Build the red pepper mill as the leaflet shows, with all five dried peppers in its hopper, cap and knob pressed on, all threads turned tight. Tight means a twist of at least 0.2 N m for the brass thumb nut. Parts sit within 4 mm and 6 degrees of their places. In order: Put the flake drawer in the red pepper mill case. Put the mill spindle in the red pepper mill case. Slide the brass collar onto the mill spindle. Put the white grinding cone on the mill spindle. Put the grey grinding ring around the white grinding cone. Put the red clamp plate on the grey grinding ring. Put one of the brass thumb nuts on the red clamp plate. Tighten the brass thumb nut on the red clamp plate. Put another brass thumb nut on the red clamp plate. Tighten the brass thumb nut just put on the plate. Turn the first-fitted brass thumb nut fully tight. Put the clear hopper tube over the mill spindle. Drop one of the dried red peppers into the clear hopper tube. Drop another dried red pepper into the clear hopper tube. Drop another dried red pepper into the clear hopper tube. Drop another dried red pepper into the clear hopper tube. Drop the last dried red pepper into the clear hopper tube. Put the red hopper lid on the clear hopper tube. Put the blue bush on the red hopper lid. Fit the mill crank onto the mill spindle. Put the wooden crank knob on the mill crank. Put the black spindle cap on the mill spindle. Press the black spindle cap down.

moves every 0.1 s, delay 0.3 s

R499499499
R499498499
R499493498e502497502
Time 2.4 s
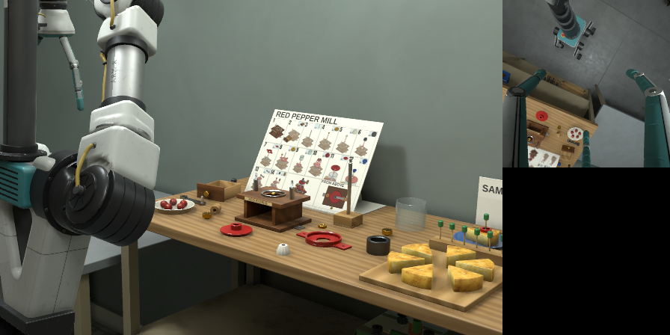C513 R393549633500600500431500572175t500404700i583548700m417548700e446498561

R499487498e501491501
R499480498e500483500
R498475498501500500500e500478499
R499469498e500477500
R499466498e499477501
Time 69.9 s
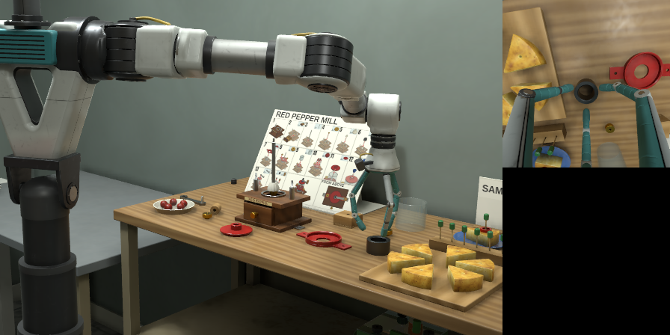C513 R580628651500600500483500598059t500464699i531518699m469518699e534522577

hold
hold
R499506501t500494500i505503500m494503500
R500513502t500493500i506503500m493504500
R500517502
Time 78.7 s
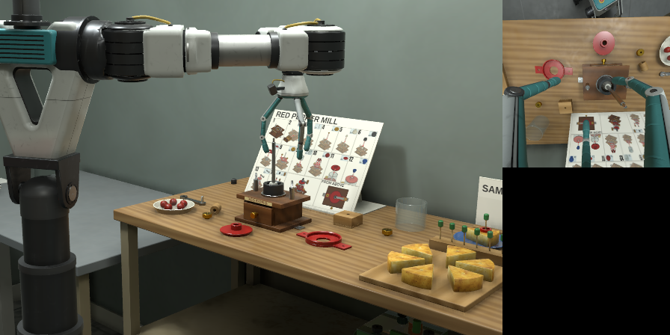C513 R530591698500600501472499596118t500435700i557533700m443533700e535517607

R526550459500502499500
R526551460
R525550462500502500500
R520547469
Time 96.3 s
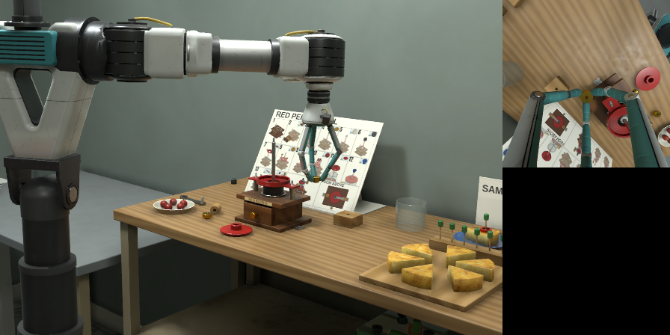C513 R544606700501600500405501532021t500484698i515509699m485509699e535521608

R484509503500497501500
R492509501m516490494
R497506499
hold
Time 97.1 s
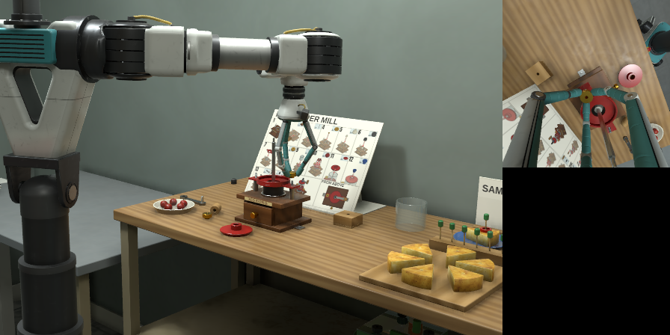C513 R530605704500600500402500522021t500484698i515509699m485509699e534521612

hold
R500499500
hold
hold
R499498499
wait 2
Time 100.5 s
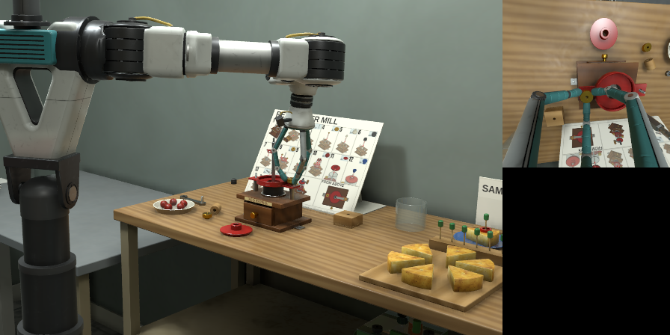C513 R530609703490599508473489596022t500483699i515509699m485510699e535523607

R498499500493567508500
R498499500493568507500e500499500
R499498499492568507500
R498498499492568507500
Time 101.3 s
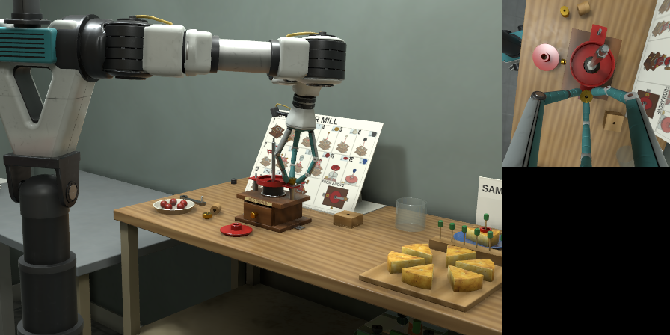C513 R530609704489599510591506541022t500483699i515509699m485509699e535522605

R498498499492568507500
R498498499493565507500
R498499499495547505500
R498499499497526503500
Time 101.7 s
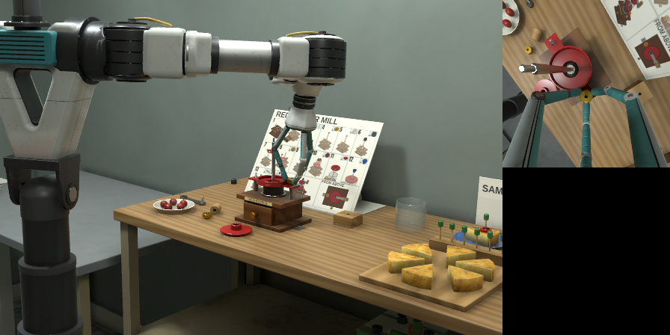C513 R530609704489599510593514465022t500483699i515509699m485509699e535522605

hold
hold
hold
Rt500507497
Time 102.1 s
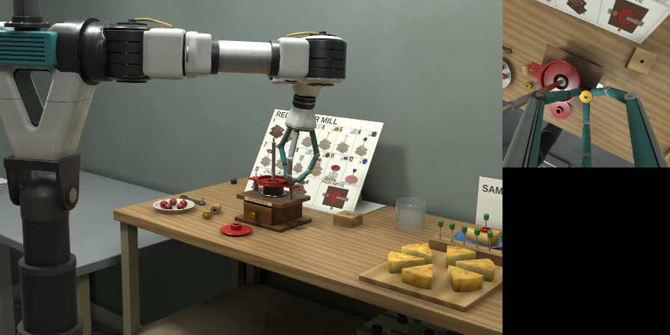C513 R530609704489599511563515424022t500482699i515509699m485509699e535522605

Rt500504499i495498499m504497499
R499498499t500500501i499500500m500500501
Rt500499500i501500500m499500500
R499499499t500498500i501501500m499501500
R499500499501488499500t500498499i502501500m498501499
R499499499504467496500t500497500i502502500m497501500
R498499499506447494500t500497500i503502500m497501500
R498498499508436493500t500497500m498501500e500499500
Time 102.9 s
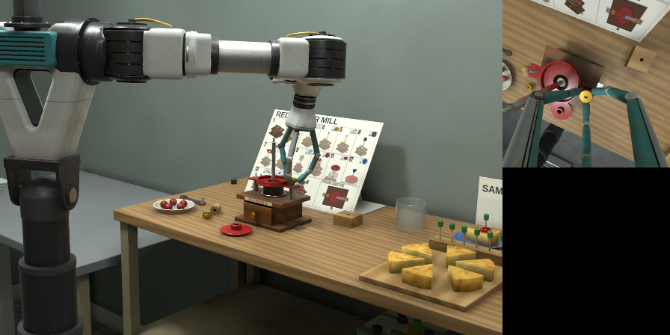C513 R530609703488599510563515424026t500480700i517509699m483510699e535522605

R498498499508432493500
R499498499508430493500i501501500m499501500
R499499499508429492500
R499499499508429492500
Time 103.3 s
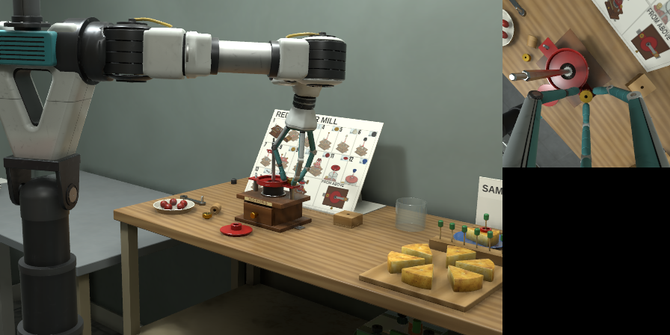C513 R530609703488599510595514472033t500477700i519511699m480511699e535523605

R498499499509429492500e500500500
R498498499508430493500
R498498499508430493500
R499499500508430493500
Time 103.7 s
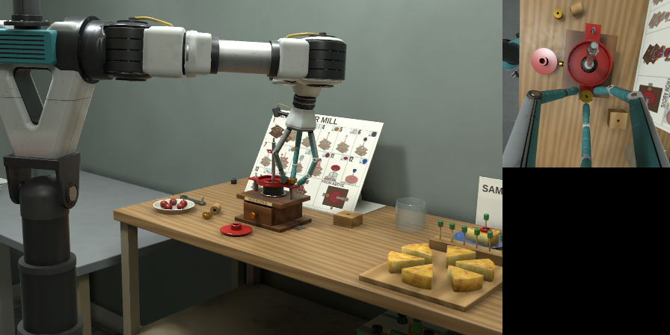C513 R530609703489599510586505550034t500476699i520512699m480512699e535523605

R499499500508429492500e500500501
R499498500509429492500
R498498499508429492500
R498498499508430493500
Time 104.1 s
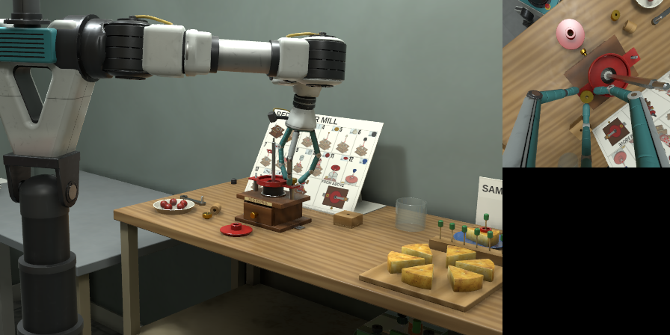C513 R530609703488599510524493597034t500476699i520512699m480512699e535523605

R498499499508430493500
R499499499508430493500e500500500
R499499499508429492500
R499498499509429492500
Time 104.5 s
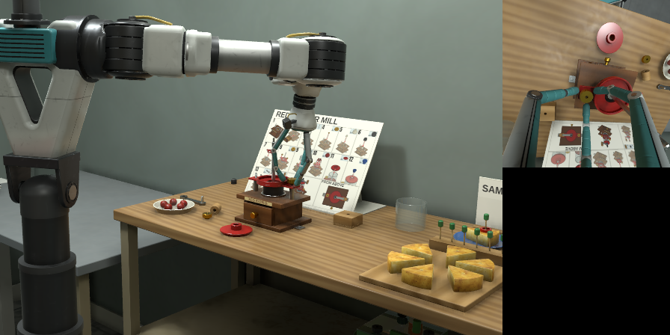C513 R530609703488599510446485583034t500476699i520512699m480512699e535523605

R498498499509429492500
R498498499508430492500e500499500
R498499499508430492500
R498498500508430492500
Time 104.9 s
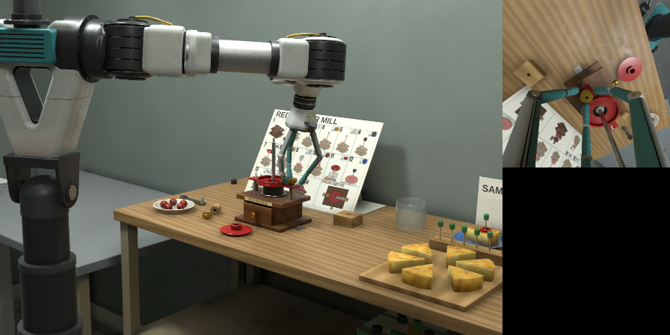C513 R530609703488599510402487516034t500476699i520512699m480512699e535523605

R499498500507441494500
R499498499504463496500
hold
R498499499
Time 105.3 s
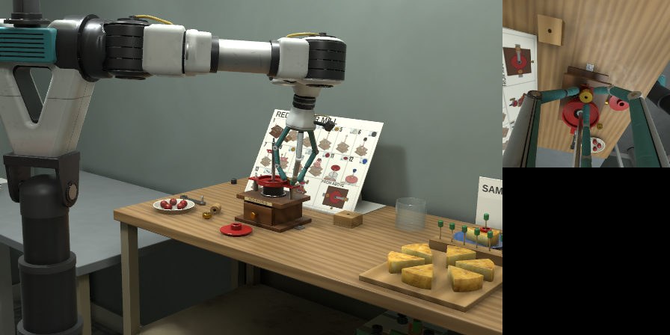C513 R530609704489599510420497440034t500476699i520512699m480512699e535523605

hold
hold
R498498499t500503500i499499500m502499500
Rt500505500i497498500m504498500
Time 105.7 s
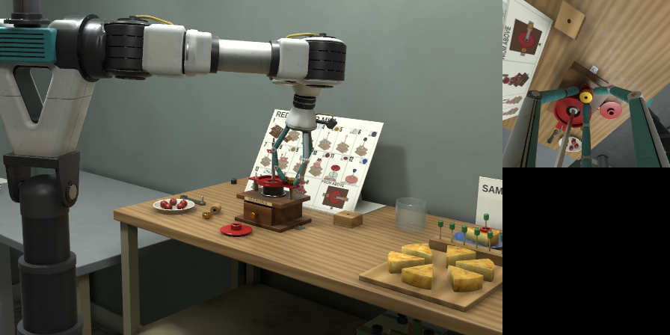C513 R530609703489599510436500423034t500476699i520512699m480512699e535523605

hold
R499499499500503500500t500505500i497498500m504498500
R499499499498521502500t500505500i497498500m504498500
R499499499496541504500t500499500i497498501m499500500e501497500
R499499499494556506500t500499500i497498501m499500500
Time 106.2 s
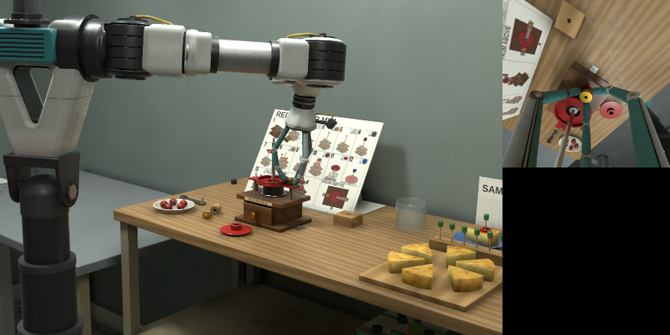C513 R530609703489599510436500423027t500480699i518511699m483510699e535523605

R499498499493563507500t500505498i496498498m504496498
R498498499493565507500t500511497i491496496m511493496
R498498500492566507500t500508498i493498497m509494497
R498498499492566507500i492497497m508494497
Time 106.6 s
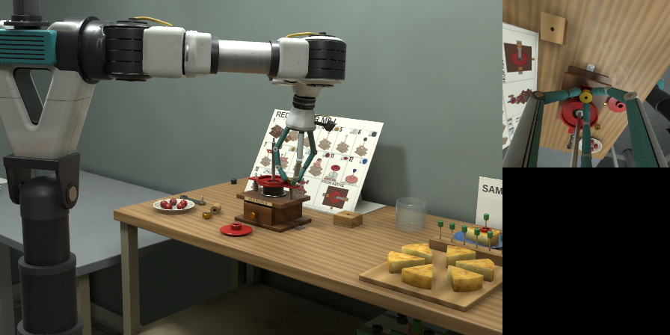C513 R530610703489599511413495451025t500481700i516509700m483510700e535523605

R498498499492566507500e500498501
R498498499493566507500
R498498499493566507500
R498498499493566507500
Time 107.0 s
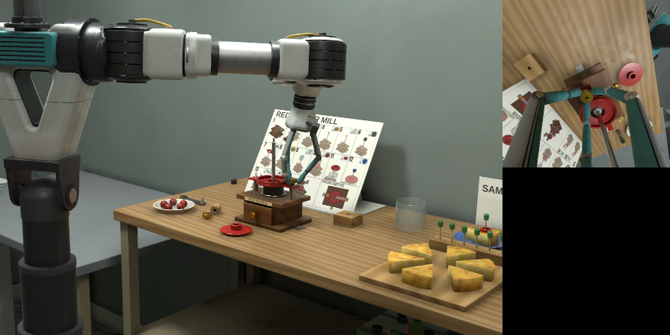C513 R531609703489599510404486524022t500483699i516508699m485510699e535523605

R498498500492566507500
R498498500492566507500
R498498500492566507500e500497501
R499498499493566507500
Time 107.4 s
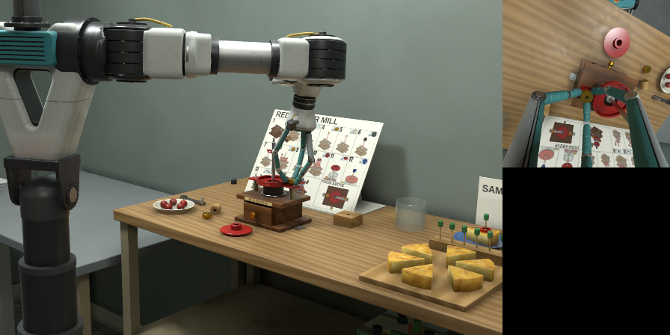C513 R530609703489599511448485584022t500483699i516508699m485510699e535523604

R499498499493566507500
R499499499493566507500t500508498m505495499
R498499499493566507500
R499498499493567507500
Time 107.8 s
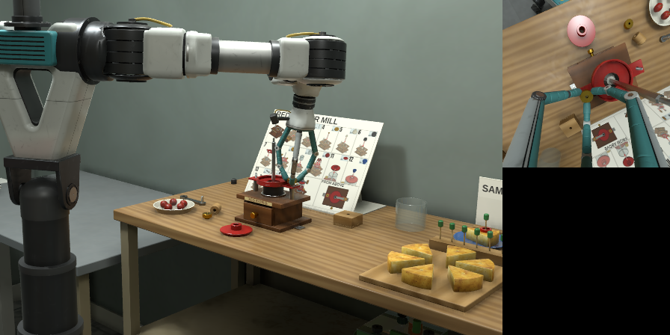C513 R530609703489599510521492597022t500483699i517508699m486510698e535522605

R499498499493567507500
R499498500492566507500e500497501
R499498500492566507500
R499498500493566507500
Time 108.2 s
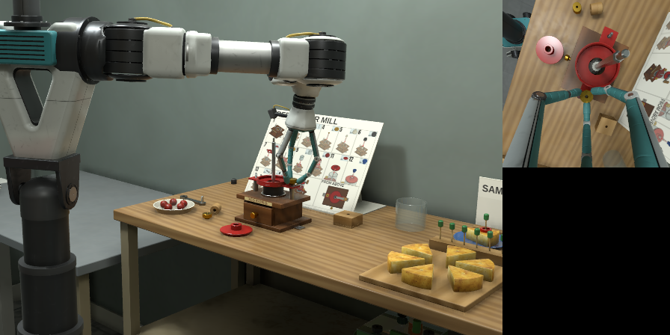C513 R530609703489599510583503556022t500483700i517508699m486510699e535523605

R499498499493566507500
R499498499493566507500
R499498499493563507500
R499499499495546505500
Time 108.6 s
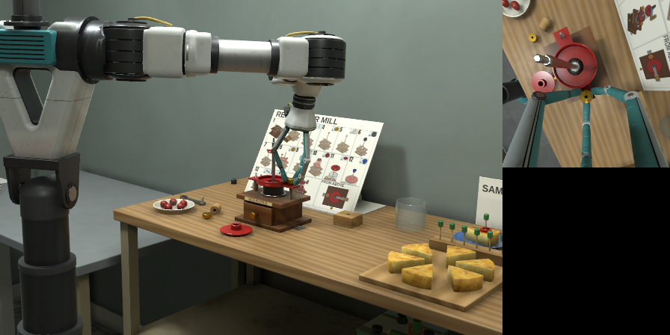C513 R530609704489599510598513483022t500483700i516507698m485509699e535522605

hold
Ri493498499m507495498
hold
hold
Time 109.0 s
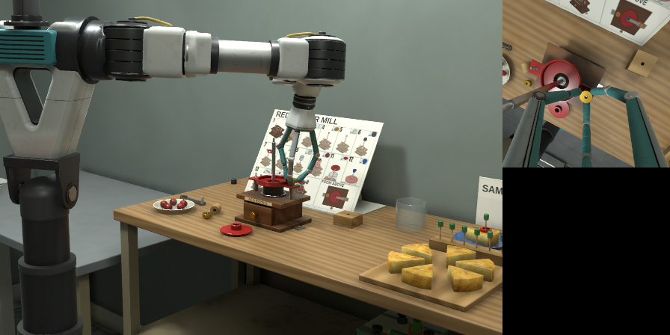C513 R530609704489599510563515424022t500483700i516507698m485510699e535523605

hold
Rt500504499i497499500m504497499
R499498498t500501500i500500499m500500501
Rt500499500i501500500m499501500
Rt500499500i501501500m498501500
Rt500498499i502501500m498501499
Rt500498500i502502500m497502500
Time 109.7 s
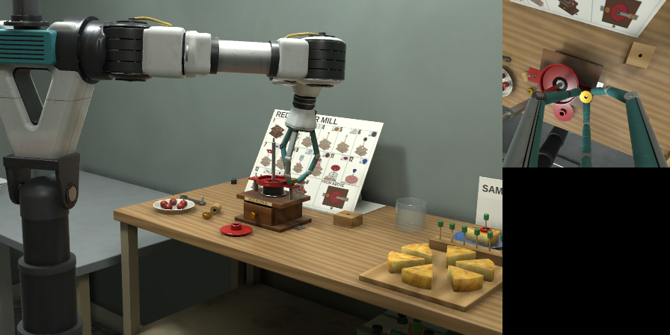C513 R530609704489599510556515419023t500482700i516508699m484510700e535523605

Rt500495499i503503500m497501500
R498498500t500496500
Rt500498500
Ri501501501m499500500
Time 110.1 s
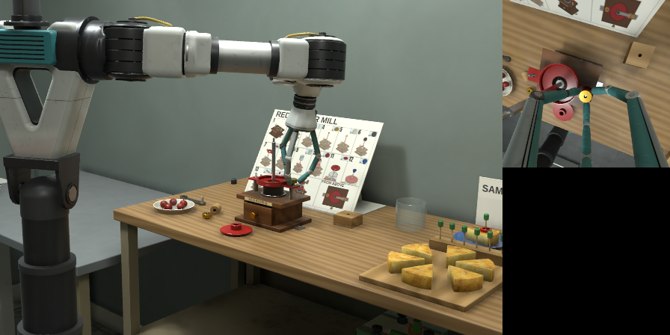C513 R531609703489599510556515419028t500479700i518509699m482511699e535523604

hold
R499499499
R499500499501488499500
R498500499504467496500e500499501
R498499499506447494500
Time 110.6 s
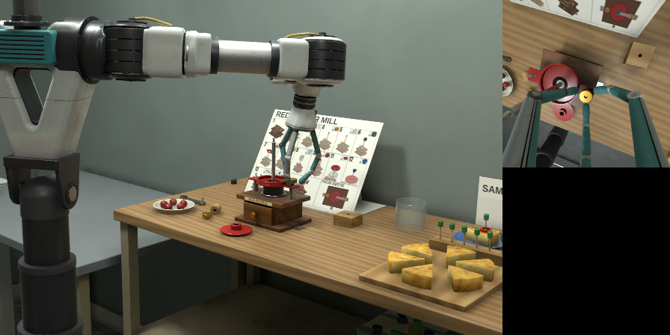C513 R531609703488599510556515419035t500476700i521512700m480512699e535523605

R498498499508436493500
R499498499508431493500
R499499499508430493500e500500501
R499499499508430492500
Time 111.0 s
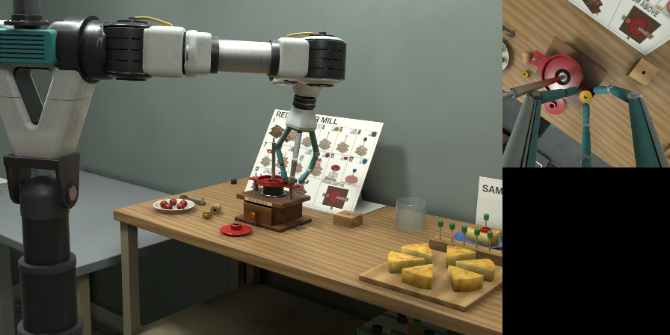C513 R530610703489599510584515447035t500476700i521512700m480512699e535523605

R498499499508430492500
R498498499508429492500
R498498499508429493500e500500501
R498499499508429493500
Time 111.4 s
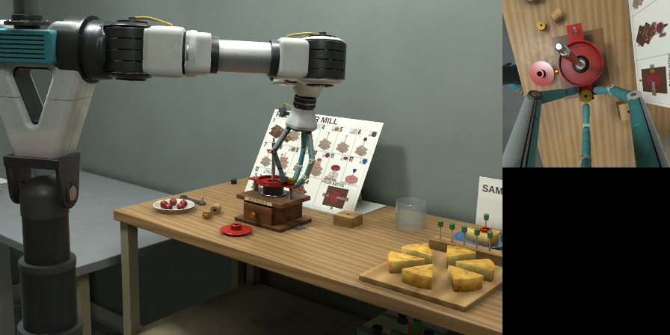C513 R531610703489599510597509524035t500476700i521512700m480512699e535523605

R499499500508430493500
R499498499508430492500
R499498499508430492500e500499501
R498499499508429492500
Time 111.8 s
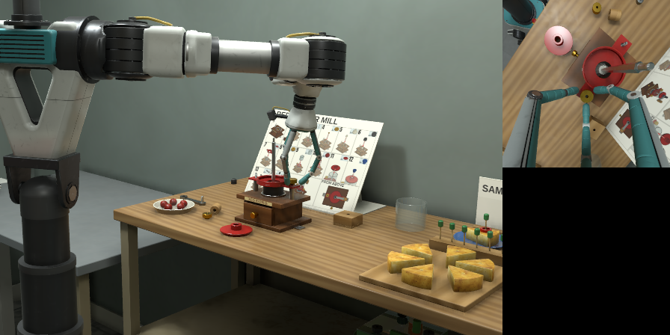C513 R530610703488599510549497587035t500476700i521512700m480512699e535523605

R498499499508429493500
R498499499508429493500
R499498499508430493500
R499498499508430492500e500500500
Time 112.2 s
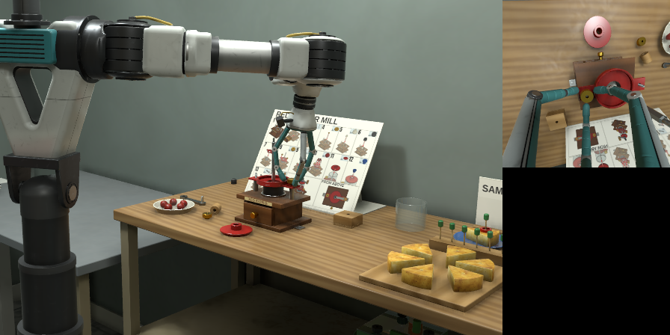C513 R531610703489599510471487595035t500476700i521512700m480512699e535523605

R499498500509430492500
R498498500509429492500
R498498499508429493500e500500500
R498499499508429492500
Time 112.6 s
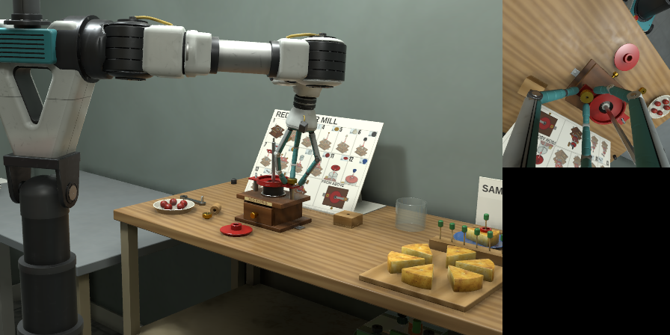C513 R531610703489599510411485543035t500476700i521512700m480512699e535523605

R498499499508430492500
R498499499507442494500
R499498499504463496500
R499498499
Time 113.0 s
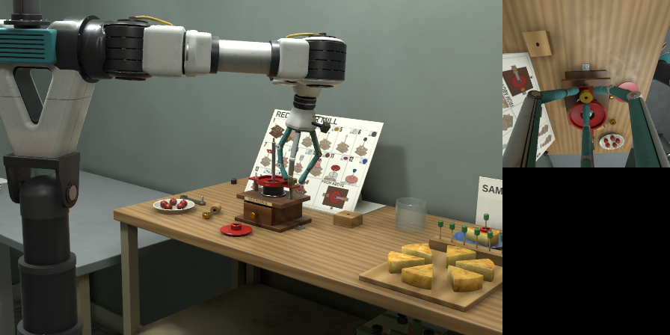C513 R531610703489599510407493463035t500476700i521512700m480512699e535523605

hold
hold
hold
R498498499t500504500i497499500m502499500
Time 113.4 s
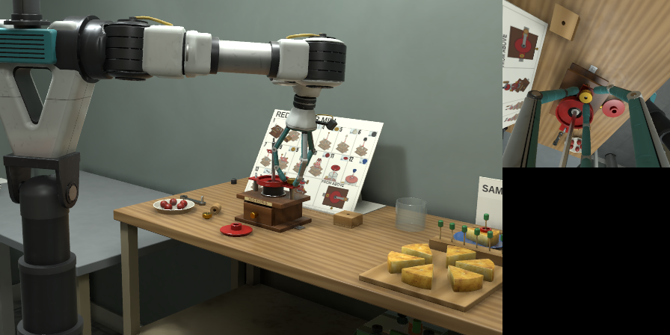C513 R531610703489599510430499429035t500476700i521512700m480512699e535523605

Rt500506500i495498500m504498500
Rt500506500i495497500
R499499499500503500500t500506500i495497500m504498500
R499499499498521502500t500501500i496498500m504498500e500498499
R498499499496541504500t500503499i497498499m502498499
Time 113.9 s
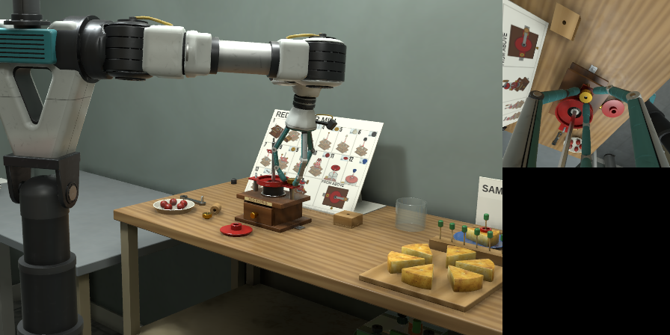C513 R530609703489599510430499428029t500480700i518511700m481511699e535523605

R498499499494556506500t500507497i492496497m507495497
R498499499493563507500t500511496i487494495m512492495
R499499499492565507500e500499502
R498498499492566507500m511491496
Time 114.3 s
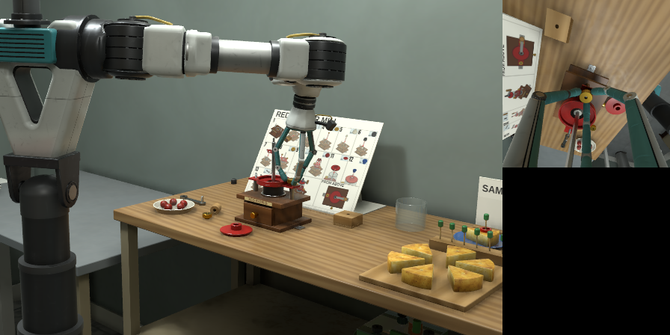C513 R531609703489599511418497443024t500482700i516508700m484510700e535523604

R498498500492566507500
R498498500493566507500
R498498500493566507500
R499498499493566507500i486494495m510491496e501497501
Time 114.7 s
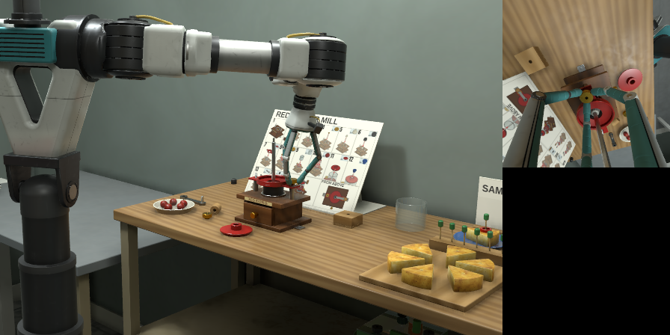C513 R531610703489599510402487513021t500484699i515508699m485510699e535523605

R499498499492566507500
R499498500492566507500
R499498500492567507500
R499498499493567507500i485495495m508490497
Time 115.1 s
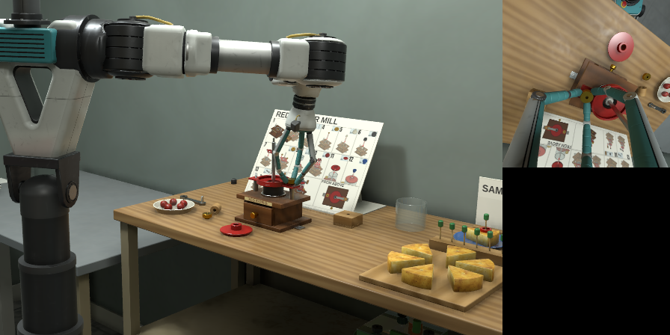C513 R530610703489599511438485577021t500484699i515508700m485510699e535523604

R499498499493566507500
R499498499493566507500
R499498499493566507500e500498501
R499498499493566507500t500508498i487496495m506493498
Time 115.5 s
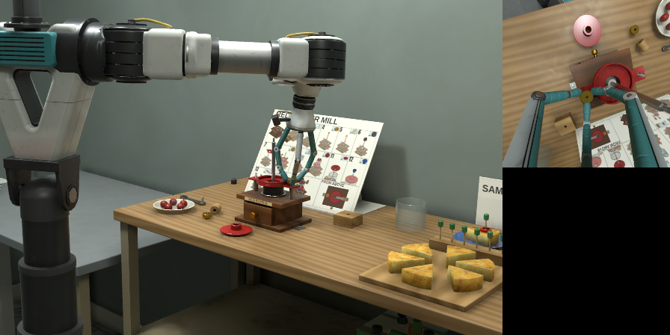C513 R530610703489599510510491599021t500483699i516508700m486510698e535523605

R499498499493566507500t500509498i486495495m507492498
R499498499493566508500t500510497i485495494m508492497
R499498499493567508500t500509497i488496495m506494498
R499498498492567507500t500507498i490497497m505495499
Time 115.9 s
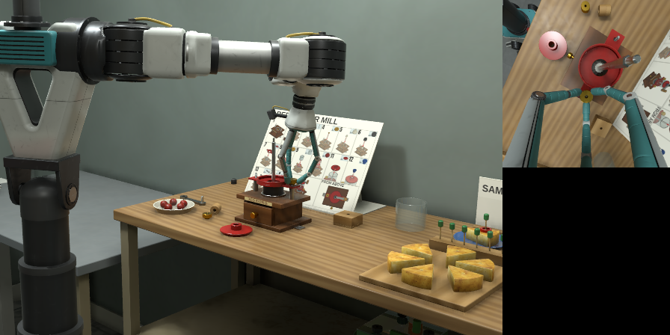C513 R530610703489599510576502565021t500483699i515508700m485509698e535522605

R499498498492566507500t500508498e500499501
R499498498493566507500i490497497
R499498498493566507500t500510497i489496496m507495498
R498498498493563507500i488495496m509494497
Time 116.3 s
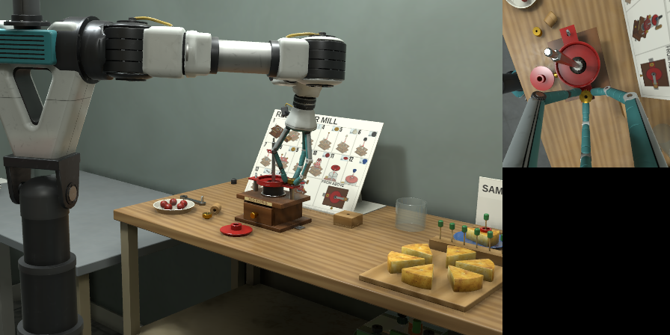C513 R530610704489599510599512495022t500482700i515508699m485508699e535523605

R498498499495545505500t500511496i487495495
R498498499497525503500i488495496m510494497
hold
hold
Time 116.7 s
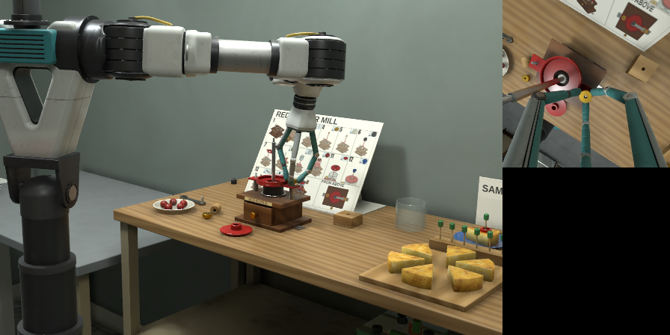C513 R531610703489599510568515428022t500482700i514508699m484508699e535523605

hold
hold
Rt500505498i494497498m505497498
Rt500501500i500500501m500500501
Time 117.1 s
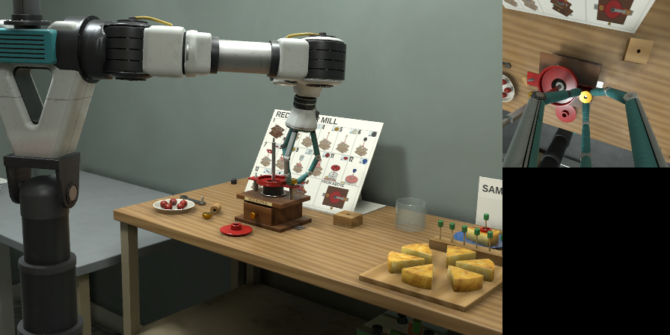C513 R531610704488599510550515415021t500483700i514508699m484508699e535523605

R498497499t500499500i501501500m499501500
Rt500499500i501501500m498501500
Rt500498499i501501499
Rt500497500i502501500m497501500
Rt500496500i504502500m497502500
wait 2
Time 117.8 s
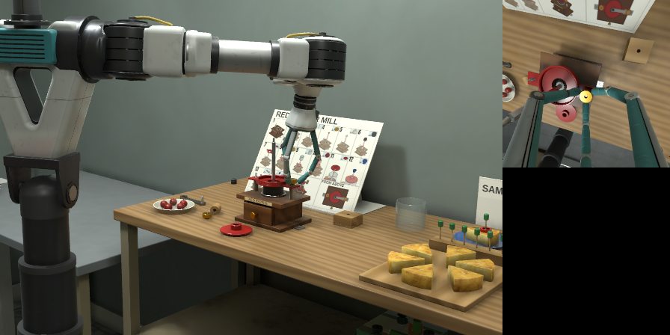C513 R530609703488599510550515415027t500480699i516509699m482509699e535523605

Ri501501500m500501500
hold
R498500499
R498500499502488498500
R498500499504467496500e500499500
R499499499506447494500
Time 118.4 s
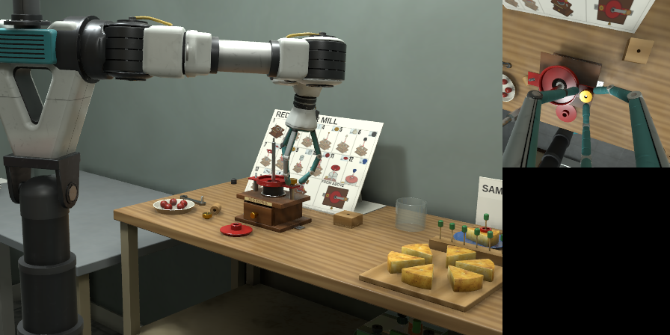C513 R530609703488599510550515415034t500476700i520512699m480512699e535523605

R499498499507436493500
R499499499508431493500
R499499499508430493500e500500500
R499499499509429493500
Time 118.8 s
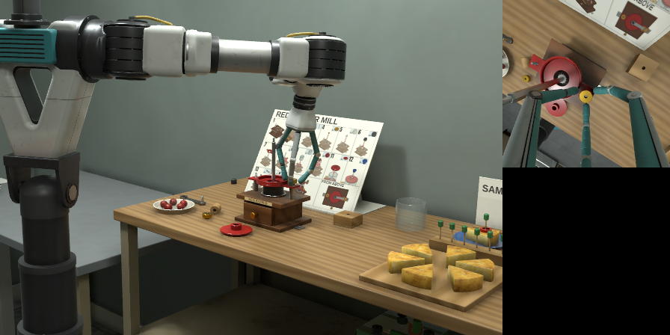C513 R530610703488599510579515441034t500476700i520512699m480512699e535523605

R498498499509430492500
R498498499508430492500
R498498499508430492500e500499500
R499498500508429492500
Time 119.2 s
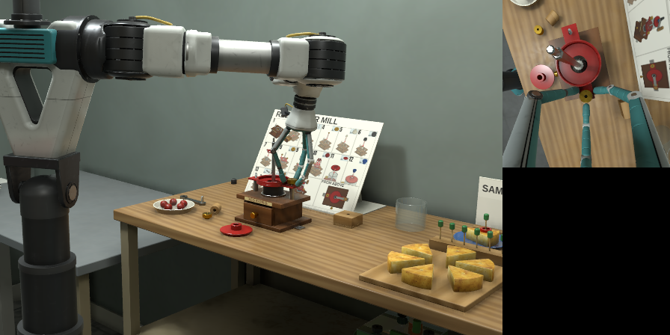C513 R531610703488599510598510517034t500476700i520512699m480512699e535523605

R499498500508429493500
R498499499508429493500
R498499499508430493500e500500500
R498499499508430492500
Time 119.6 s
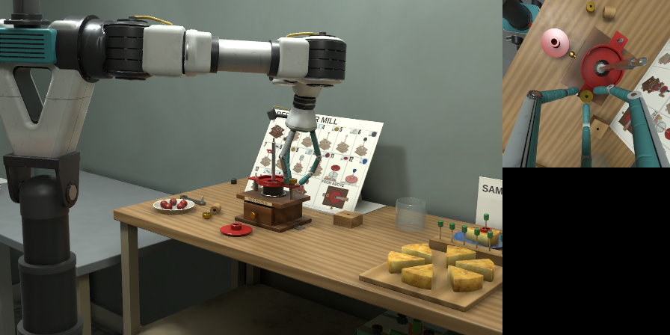C513 R531610703489599511556497583034t500476700i520512699m480512699e535523605

R499498499509430492500
R499499499508429492500
R499498499508429492500e500500501
R498498500508429492500
